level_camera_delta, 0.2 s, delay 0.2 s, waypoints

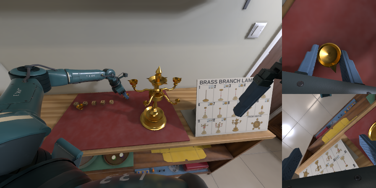R 260 144 110, 0 100 0, -90 0 44, 110. L -111 430 547, 38 91 18, 43 0 -90, 40. Base. Head 26 37. Camera 486, 0 60 80, 100 0 0

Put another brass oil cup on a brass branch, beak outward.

R500500500 L511445441500499500490 B500500500 E497500
